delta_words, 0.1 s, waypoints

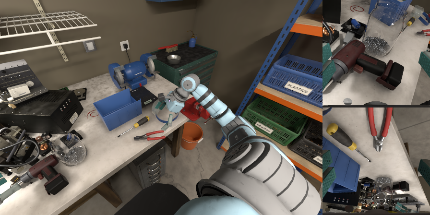R -4 479 429, -50 86 -2, 19 9 -98, 119. L -519 496 156, 38 29 88, 91 -30 -29, 120. Camera 629, 0 69 73, 100 0 0

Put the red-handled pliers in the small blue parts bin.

R left 3 down 40 near 1 tipaway 0 close 40 L right 0
